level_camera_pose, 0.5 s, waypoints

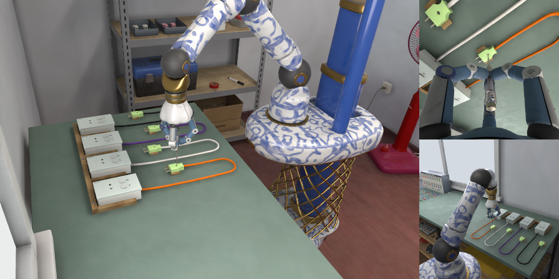R -66 592 885, 2 100 2, 78 0 -63, 6, tips 0 -10 131, 9 6 130, -11 7 130. Base. Camera 686, 3 54 84, 100 -5 0
R483648471502600502578500437006t500500500i500500500m500500500 B500500500

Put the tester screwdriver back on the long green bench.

R483649471502600502578500438018t498519485i470489469m532483461
